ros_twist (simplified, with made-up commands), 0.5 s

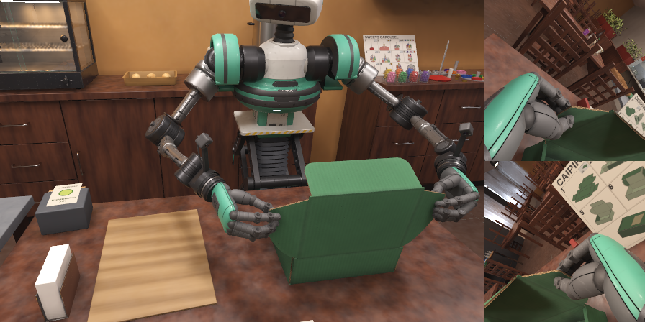R 648 -182 961, 29 94 -15, 93 -32 -18, 0, tips 15 36 124, 20 50 125, 4 53 125, -13 54 122, -27 53 110. L 647 187 954, 28 -95 -16, -93 -31 19, 0, tips 16 -37 124, 21 -51 125, 4 -54 124, -13 -55 122, -28 -56 109. Base. Camera 1144 -342 1331, -88 17 -44, 18 98 2

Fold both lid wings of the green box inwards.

right_twist: {linear: {x: -0.042, y: 0.017, z: 0.002}, angular: {x: -0.07, y: -0.02, z: -0.30}}
right_gripper: {position: 0.000}
right_thumb: {thumb_x: 0.000, thumb_y: 0.000, thumb_z: 0.000}
right_index: {index_x: 0.000, index_y: 0.000, index_z: 0.000}
right_middle: {middle_x: 0.000, middle_y: 0.000, middle_z: 0.000}
right_ring: {ring_x: 0.000, ring_y: 0.000, ring_z: 0.000}
right_little: {little_x: 0.000, little_y: 0.000, little_z: 0.000}
left_twist: {linear: {x: -0.042, y: -0.021, z: 0.004}, angular: {x: 0.08, y: -0.03, z: 0.29}}
left_gripper: {position: 0.000}
left_thumb: {thumb_x: 0.000, thumb_y: 0.000, thumb_z: 0.000}
left_index: {index_x: 0.000, index_y: 0.002, index_z: 0.000}
left_middle: {middle_x: 0.000, middle_y: 0.003, middle_z: -0.001}
left_ring: {ring_x: 0.000, ring_y: 0.003, ring_z: -0.001}
left_little: {little_x: 0.002, little_y: 0.002, little_z: -0.001}
cmd_vel: {linear: {x: 0.000, y: 0.000}, angular: {z: 0.000}}
